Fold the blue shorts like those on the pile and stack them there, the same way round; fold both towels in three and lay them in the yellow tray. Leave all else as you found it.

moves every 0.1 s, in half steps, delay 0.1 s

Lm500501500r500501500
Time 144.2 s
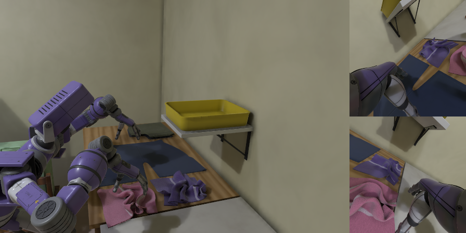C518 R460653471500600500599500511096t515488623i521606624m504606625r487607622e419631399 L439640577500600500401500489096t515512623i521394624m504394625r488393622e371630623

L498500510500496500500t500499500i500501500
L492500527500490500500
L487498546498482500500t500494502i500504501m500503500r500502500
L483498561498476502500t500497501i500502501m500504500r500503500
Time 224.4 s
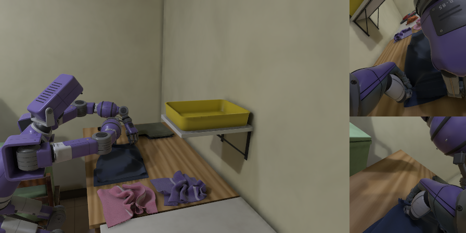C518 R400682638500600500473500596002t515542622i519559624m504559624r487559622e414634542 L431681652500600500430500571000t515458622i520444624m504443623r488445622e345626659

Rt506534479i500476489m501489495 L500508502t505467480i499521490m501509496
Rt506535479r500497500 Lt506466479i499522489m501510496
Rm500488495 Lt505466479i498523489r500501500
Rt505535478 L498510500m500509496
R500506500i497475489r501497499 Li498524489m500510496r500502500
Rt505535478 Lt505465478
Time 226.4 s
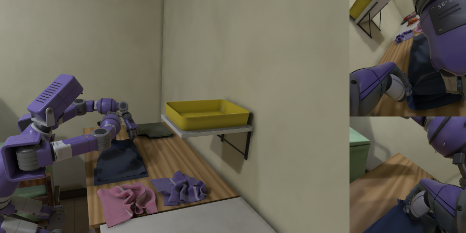C518 R400673640500600499473501596001t516542622i521558625m503558624r487554622e412630544 L430673654500600500430500571000t516456622i521444625m504447623r488449622e344623659

R499484504 L499484504t506464477
R499488504 L498488502
hold
R500498500 L500498500
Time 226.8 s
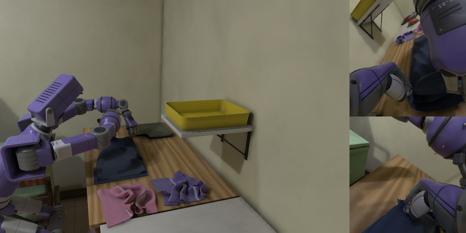C518 R399670641500600499473501596001t516542622i521558625m503558624r487554622e411629545 L430670655500600500430500571000t516456622i522443625m504449623r488449622e344622659

hold
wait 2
R500488500502500502500e501488496 L500488500
R502472498504500501500e504476489 L502472498502500502500
R503456493506500501500e508466483 L503456493506500501500
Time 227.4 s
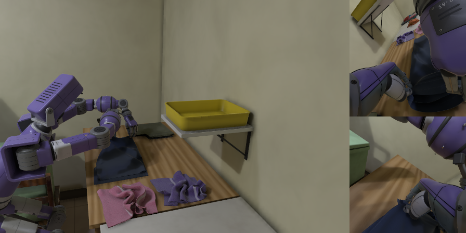C518 R399669641500600500473500596001t516542622i521558625m503558624r487554622e411628545 L430669655500600500430500571000t516456622i522443625m504449623r488449622e344622659

R504450489507500503500e509470482 L502452490508500501500m501508496
R506444485509500503500e513466476 L504444485509500503500e506464489
R507442481509500505500e514462470 L507442481509500503500
R510440474509500505500e515462465 L510440474509500503500
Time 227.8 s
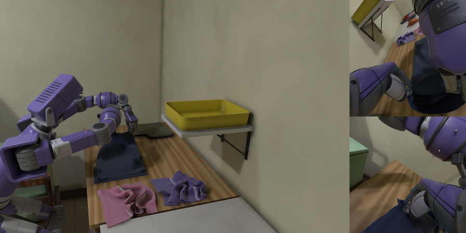C518 R400657639498600506473494596001t516543622i521558625m503558625r487554622e414619539 L431657653498600506430495571000t517456622i522444625m505449623r488449622e346614657

R511446468509500503500e518474459 L511446468509500503500e522480487
R514450461509500503500e521482454 L515450463507500503500e524484484
R518452457509500505500 L516454457507500505500e528488482
R517456453507500505500 L519456453509500503500
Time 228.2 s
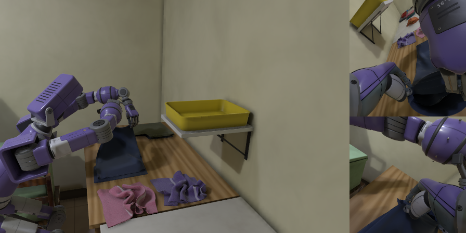C518 R402647633496599511473488596001t516543622i521558625m503558625r487554622e417615532 L433647647496599511430490571000t517456622i522444625m505449623r488449622e349611654

R517464451507500503500 L519464451509500503500
R521468448509500503500 L520468446509500503500e533486477
R522472444509500503500 L520472444509500503500
R522476442507500503500 L522478442507500503500
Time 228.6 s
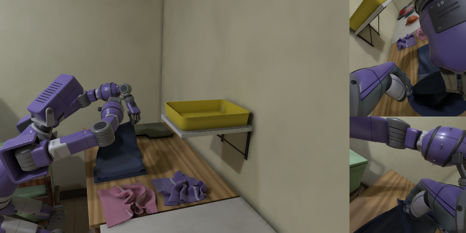C518 R406639623494598517474482595001t516543622i521559625m503558625r488554622e421614521 L436639637494598517430484570000t517456622i522444625m505449623r488449622e354607650

R522480442505500503500 L521478440507500503500
R522482444507498503500 L523482440507500503500e536492468
R524486442507498503500 L523486440506500501500
R520490446505500503500 L520492446506500501500
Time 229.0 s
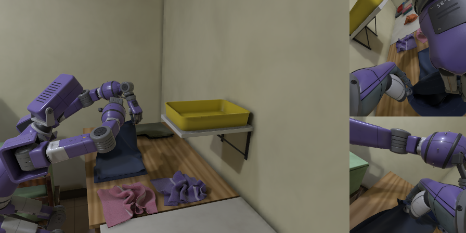C518 R411634610492597523474476593001t516543622i521559625m503558625r488554622e425617505 L441634623492597522431479569000t517456622i522444625m505449623r488449622e363604642

R516494457505500503500 L515494455504502501500
R511498468 L513496466504502501500
R509500478 L511500476
R504500489500500500500
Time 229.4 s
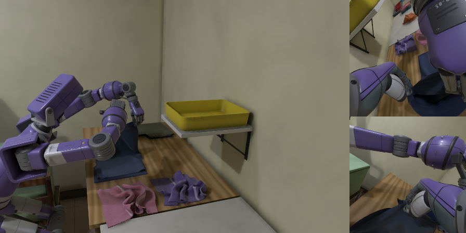C518 R414633602490596526474473593000t516543622i521559625m503558625r488554622e426619498 L444633615491596525431476569000t517456622i522444625m505449623r488449622e367603638

hold
L500500500
hold
hold
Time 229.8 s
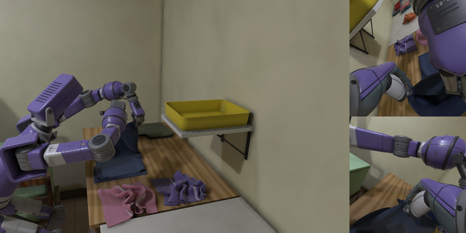C518 R415633600490596526474473593000t516543622i521559625m503558625r488554622e426620497 L445633614491596526431475568000t517456622i522444625m505449623r488449622e367603637

hold
R504498487502500500500 L504500489
R509498476502500502500 L510500474
R515500463504500501500 L516500461502498500500
R517502455504500501500 L519500455
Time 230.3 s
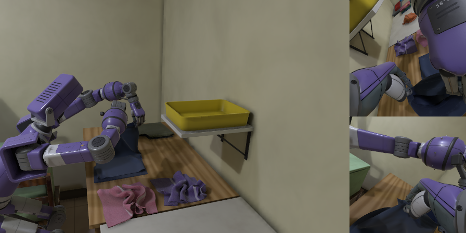C518 R416633597490596527475471592000t516543622i521559625m503558625r488554622e427621495 L447633611491596526431475568000t517456622i522444625m505449623r488449622e369603636

R521502448505500503500 L523502448502500500500
R524504446505500503500e496518444 L524502444502500500500e526490460
R524504446507500503500e493516442 L526504442502500500500e526488456
R524506444506500501500 L525504440
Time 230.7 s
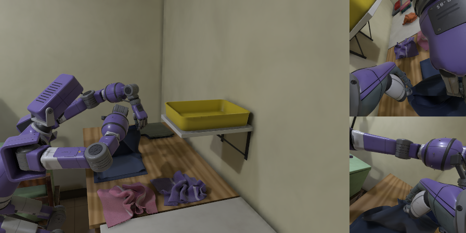C518 R420634587488594531475467591000t516543622i521559625m503558625r488554622e426625485 L451633600491596527431474568000t517456622i522444625m505449623r488449622e374602629

R524508444506500501500 L526508442502500500500
R524512446507500503500 L524512444502500498500
R523520448507500503500 L522520446504500497500
R521528450505500503500i499473487 L523528450
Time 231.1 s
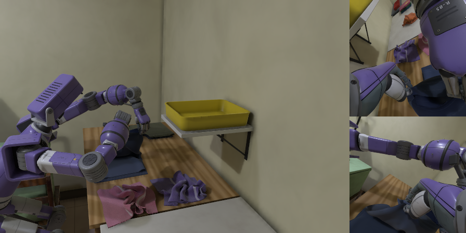C518 R425636575487593536476462589000t516543622i521559626m503558625r488554622e424630473 L456635588491596528431474567000t517456622i522444625m505449623r488449622e379601619

R521536452505500503500 L521534450502500498500
R519538455505500503500 L521538454502500498500
R518540459504500501500r500498499e480524459 L520540457502500498500
R518540459506500501500e478524459 L518542457502500498500
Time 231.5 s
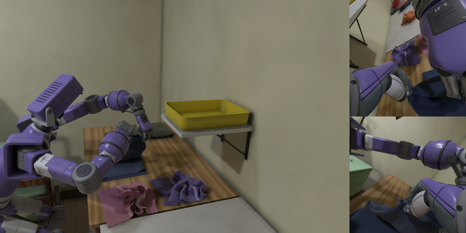C518 R429643566485591539477458588000t515543622i520559626m503558625r488554622e421637464 L461643578492595530430473567000t517456622i522444625m505449623r488449622e384604612

R518544461e478524463 L518546459501500496500
R517548463504500501500e479526467 L516548461
R515548465504500501500e479524471 L515548465
R515552465505500503500e480524473 L515550467
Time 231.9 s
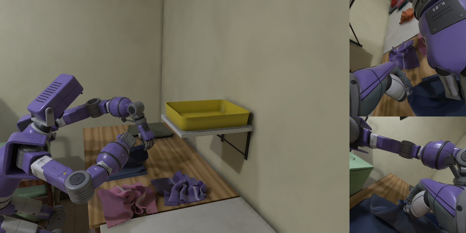C518 R433652558484589543477455586000t515543622i520559626m503558625r487553622e416642456 L464652569494595531430474566000t517456622i522444625m505449623r488449622e387608607

R515554467e480522475 L515554467500500498500e517538477
R514554472502500502500e483522480 L514554472502500498500e516546483
R512554474504500501500e483520482 L512554472502500498500
R511554476 L510554474
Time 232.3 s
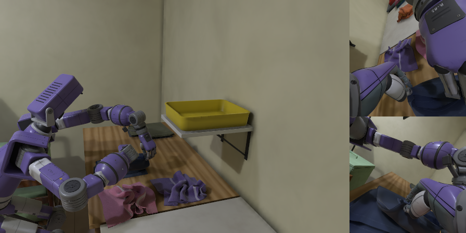C518 R435664552483588545478452585000t515543622i520559626m503558625r487553622e412647451 L467663563495595531430474566000t517456622i522444625m505449623r488449622e390616602

R509552480 L509552478500500498500
R508544485502500500500 L506546485499500496500
R504532489 L504532489
R503524491 L503524491
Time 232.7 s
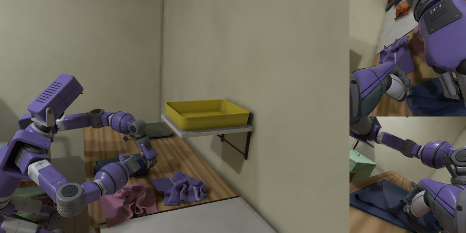C518 R437674548483587547478450584000t515543622i520559626m503558625r487553622e409650449 L469673559497595531429476566000t517456622i522443625m505449623r488449622e392622600

R501514496 L503512495
hold
hold
hold
hold
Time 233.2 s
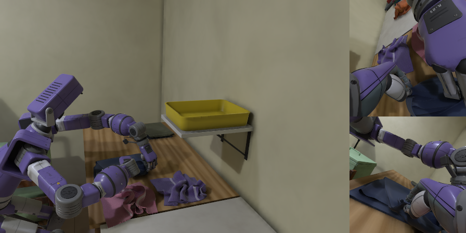C518 R437676547483587547478450584000t515543622i520559626m503558625r487553622e408652448 L469675558497595531429476566000t517456622i522444625m505449623r488449622e393624599

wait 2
R500500500496500499500t505533480i500475488m502488494r500501500 L500500500t504467481i497524489m500507497
R500498500491500497500t503518492i500484494m502493497r500503500 L500498498496500499500t501482492i498514494m500502499r500497500
R500494500487500496500t500494501i501500499m501503500r500509500 L500496498491502497500t499506500i499498499m499491501r500488500
R502492500485500494500t500491502m500501500r500506500 L502494498489502496500t499508502i499499500m499494502r500493500
R502488500483500494500t499484502i501506499m500507500r500510500 L502490498489502496500t498516502i499493500m499488502r500490500
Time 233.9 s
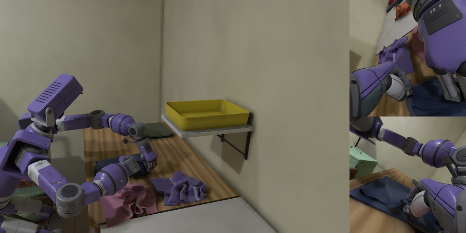C518 R437676547484589542477455586002t516542622i520559626m504559625r487556622e409650449 L469675558498596529429478567000t516456622i522442625m504447623r488446622e392624601

R502484498481500493500t499490501i501503500m500502500r500502500 L500484498487500496500t499511502i499496500m500495501r500497500
R498476502481500493500t500489500i500507500m500506500r500506500 L498476502487500496500t500510501i500492500m500492500r500493500
R497470509481502495500t500492500i500508500m500508500r500508500 L495472509487500496500t500509500i500491500m500491500r500491500
R494470515485502496500t500495500m500507500 L492470515490498498500
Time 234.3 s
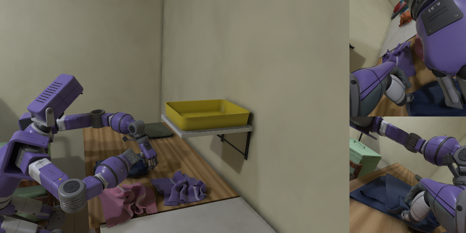C518 R438672546489595530475468592021t515528624i521564625m504564625r487563622e412646451 L470672557501598521429486569018t515470624i521437625m504437625r488437622e391624605

R493472519487502496500e517472520 L489474522491498497500
R489474524489504496500 L487476524491498497500
R490478528489504496500t500501500i500499500m500499500r500499500 L484482529492498499500t500499500i500501500m500501500r500501500
R489486532490502498500t501506500 L485490533492496499500r500501500
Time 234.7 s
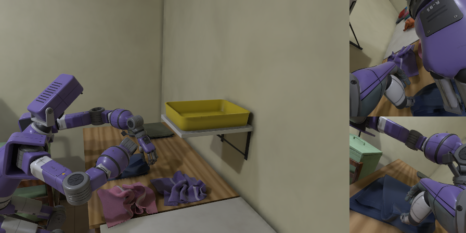C518 R437667549492598520477478595033t515523624i521571625m504571625r487571622e415641455 L468666561503599514428493569033t515477624i521429625m504429625r488429622e389622613

R489494532490502498500t500502500m500498500r500498500 L483496535494498499500t500498500i500502500m500503500r500502500e480496543
R489500532491504497500t500505499i500499500 L483500533494498501500t501496500m500501500r500505500
R487502534493504497500t501514497i499492499m500495499r500498500 L483500533494498501500t501486497i500507499m501504499
R487504534496504499500t500500501i500497500m500498500r500498500 L485504535494498501500t500499500i500501500m500501500r500502500
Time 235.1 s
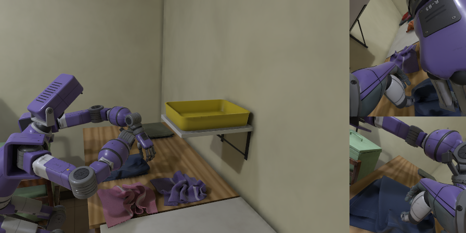C518 R434665556494599513478486597028t515526624i521570625m504569625r487570622e419639461 L464665568504600509427496568029t515475624i521431625m504431625r488431622e385622622

R489504534496502499500t500506499i500497500m500497500r500497500 L485506535494498501500t501490498i500506499m500505499r500503500
R489506534496502499500t499494502i500501501m500500501 L485508535494498501500t499505502i500500501m500501501r500499500
R491510534495502497500t500503499i500499500m500499500r500498500 L485508533t500497500i500502500m500501500r500503500
R490510530496502499500t501509498i500495499m500497499 L486510528496500501500t501489497i500507498m500504499r500504500
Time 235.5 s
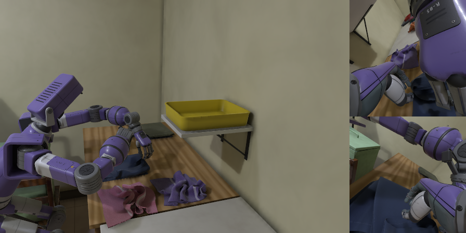C518 R432666563496599510480490597018t515532623i521566625m504566625r487567622e421638467 L461666574503600505426499567016t516467623i521436625m504435625r488435622e381624629

R491508524496502499500t500498500i500499500m500499500r500499500 L489510524496500501500t500501500i500499500m500501500r500501500
R494508517 L492508517t499506501i500498501r500498500
R496506513 L496506513498498500500
R497504507500502500500
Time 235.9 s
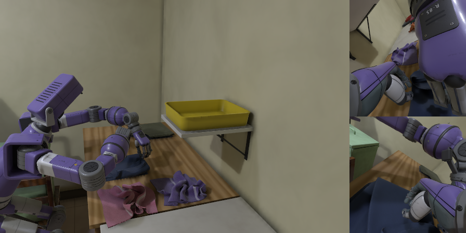C518 R430668568497600507481493598017t515532623i521564625m504564625r487565622e423638472 L459668580503600502425501567015t515467623i521436625m504436625r488436622e378626634

R498502502 L498500502
hold
hold
hold
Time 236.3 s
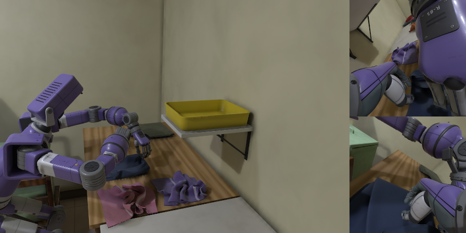C518 R430668569497600507482493598020t515529624i521564625m504565625r487565622e424638472 L458668580503600502425501566021t515471624i521435625m504435625r488435622e377627635

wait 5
R497500507498498498500i500499500m500499500r500499500 L497502507t500499500i500501500m500501500r500501500
R494502515t501504499i500498499r500497500 L492504513500502500500t501494499i500504499r500503500
R489504522496498499500t502518495i500490497m500495498 L487506522498504502500t500498500i500502500m500502500
R487508524493496497500t500503501i500497501m500495500r500495500e508488527 L484510525t501493498i500504499m500502499r500505500e485502519
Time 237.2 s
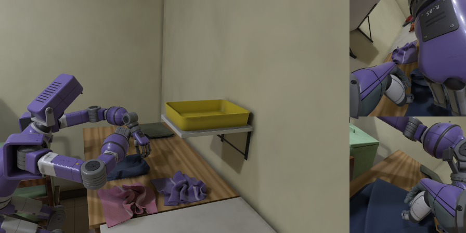C518 R429669571498600505481494598017t515531623i521563624m504564625r487564622e424638474 L457669582503600502426501567016t515468624i521438625m504436625r488436622e376627636

R487518520491496495500t499499502 L485520520498504502500t502481494i500511497m500506498
R490528514493496497500t499496503i500500502m500497501r500496500 L488528512498504502500t500498501i500504500m500504500r500504500
R494536501496498499500t500503499i500497499m500499500r500497500 L494534501498504502500i500501501
R501534492t502518493i499488496m500495498 L499530492t499507503r500502500
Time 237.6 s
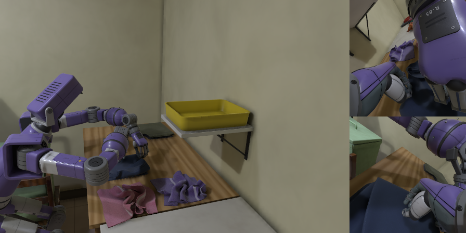C518 R427674574500600500478500598007t515536624i521559625m504558625r487558622e425638479 L454674586501600500427501569004t515461623i521443625m504441625r488442622e373630640

R507522477t500505499i500497499m500499500 L507520479t501486495i499508497m500504499r500505500
R511510468t501511497i500494498m500496499 L511510468t504469485i499518492m501509496
R515504463t501510496i500493498m500497499 L514502461t504469484i499518492m501510496
R515502463t500493502i500502501m500501501 L514500461t504479489i499514494m500506498r500502500
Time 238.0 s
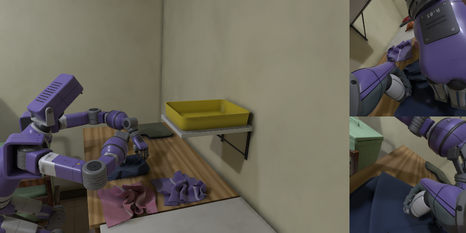C518 R428677569500600500478500598000t515545622i521554624m504555624r487557622e424640475 L456677581501600500428500569000t515453620i521446624m505446623r488446622e376631637

R514500461 L515500463t503486493i499512495m500503499r500502500
R514500461 L517500463t503490496i500511497m500502500e524492470
R514500461e489494469 L516502461t502495498i500508498m500500501r500502500e522492470
R515500463 L517500463t502498500i500505499
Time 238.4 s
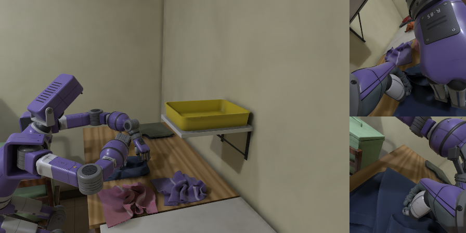C518 R431677561500600500478500598004t515537624i521556625m504557625r487557622e422640468 L459677573501600500428500569000t515453621i521446625m504447624r488448622e380631632

R515500463 L514502461t501499500r500502500
R515502463 L515502463t500509503i500497500m500496501r500494500
R514502461 L515504463i500496500
R511502468 L514502470i500495501
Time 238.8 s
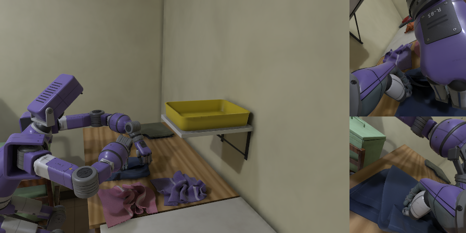C518 R434677554500600500478500598005t515537624i521556625m504557625r487557622e420640462 L462677565501600500428500569000t514459623i521446625m504445624r487447622e384631625

R506502485 Li500495501
L501500496i500499500
R500500502 Lt501500500i500501500
hold
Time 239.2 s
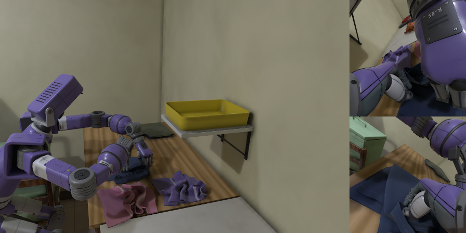C518 R436678551500600500478500598005t515537624i521556625m504557626r487557622e418640460 L463677562501600500428500569006t514464625i521442625m504443625r487443622e386631622

hold
hold
hold
hold
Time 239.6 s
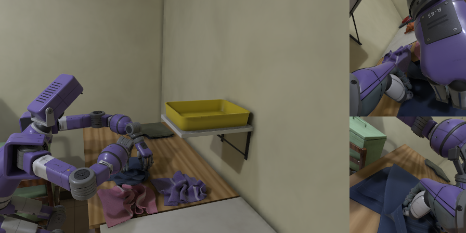C518 R436678551500600500478500598005t515537624i521556625m504557626r487557622e418640460 L463677562501600500428501569006t515464625i521443625m504443625r487443622e386631622

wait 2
Lt501499500
hold
R500492500t500497500i500503500m500502500r500503500 L500492500t501502499i500498500m500497500r500497500
R500476498500502500500 L500478502500498500500t501503499
R502458498500504500500t500495500i500505500m500505500r500505500 L499458504500496500500t500505499i500496500m500496500r500495500
R501444496500506500500t500494500i500506500m500507500r500506500 L495444509500492502500t499507500i500493500m500494500r500494500
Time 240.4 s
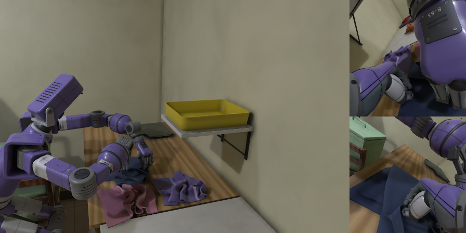C518 R436676551500600500479500598008t515535624i521558625m504558625r487559622e418639460 L463675562501600500428501569008t516465624i521442625m504441625r487441622e386630622

R505442491500510500500t500496500m500505500r500504500 L492444515500486502500t499505501
R508458485500518500500t500494500i500506500m500506500r500506500 L487460524500476500500t500506501i500494500m500494500r500494500
R515470480500524500500t500496500r500504500 L481472537500468500500i500496500m500496500e473464536
R522478472500524500500t500494500i500506500m500505500r500506500 L473478549500464500500t500505500i500495500m500495500r500495500
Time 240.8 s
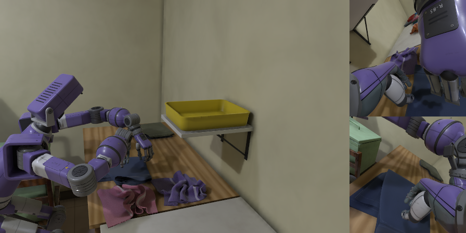C518 R437665549500600500487500599020t515529624i521565625m504565625r487565622e418635458 L462665565500600500421500561022t515471624i521435625m504435625r487434622e384624625

R529482467500524500500i500503500r500503500 L466482558500464500500
R535486464500526500500t500494500i500505500m500505500r500505500 L461484565500464500500t500506500i500495500m500495500r500495500
R537488464500526500500 L459486565500464502500t500504500
R539488464500526500500t500495500i500506500m500506500r500505500e485486478 L459488563500464502500t500506500i500495500m500495500r500495500e454478543
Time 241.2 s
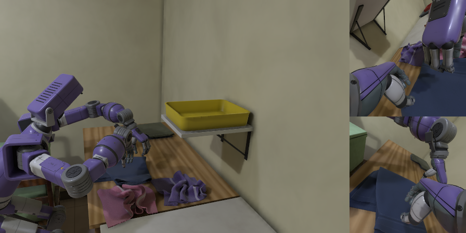C518 R442661542500600500505500600032t515523624i521570625m504570625r487571622e415634454 L455661577501600500408501539032t515476624i521430625m504430625r487429622e376618635

R540490468500526500500i500504500m500504500 L460492557500466500500t500503500e457478537
R539492474500526500500t500495500i500505500m500505500r500505500 L462494546500466500500t500506500i500495500m500495500r500495500
R537496480500526500500 L467496533500464500500t500503500
R532498487500524500500t500495500i500505500m500505500r500505500 L474498516500464502500t500505500i500495500m500495500r500495500
